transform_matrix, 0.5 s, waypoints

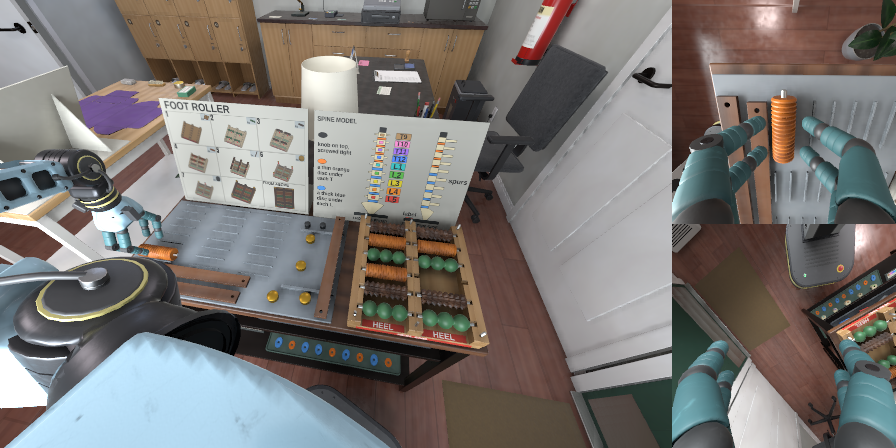R 316 -301 264, 0 0 -100, 16 99 0, 112, tips 19 -66 131, 19 66 131, -19 66 131, -19 -66 131. L 156 646 69, 0 0 -100, 92 40 0, 37, tips 19 26 131, 19 -27 131, -19 -26 131, -19 26 131. Base. Head 33 49. Camera 116 44 549, 55 36 -75, 55 -84 0
right matrix: -0.987 0.159 0.001 0.316 0.159 0.987 0.001 -0.301 -0.001 0.001 -1.000 0.264; gripper: 0.112; thumb: 0.019 -0.066 0.131; index: 0.019 0.066 0.131; middle: -0.019 0.066 0.131; ring: -0.019 -0.066 0.131
left matrix: -0.403 0.915 -0.004 0.156 0.915 0.403 -0.001 0.646 0.001 -0.005 -1.000 0.069; gripper: 0.037; thumb: 0.019 0.026 0.131; index: 0.019 -0.027 0.131; middle: -0.019 -0.026 0.131; ring: -0.019 0.026 0.131
base: 0.000 0.000 0.000
head: 0.579 0.850

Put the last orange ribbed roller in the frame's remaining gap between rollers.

right matrix: -0.987 0.159 0.001 0.316 0.159 0.987 0.001 -0.300 -0.001 0.001 -1.000 0.264
left matrix: -0.403 0.915 -0.004 0.159 0.915 0.403 -0.001 0.641 0.001 -0.005 -1.000 0.035; gripper: 0.041; thumb: 0.019 0.029 0.131; index: 0.019 -0.029 0.131; middle: -0.019 -0.028 0.131; ring: -0.019 0.029 0.131
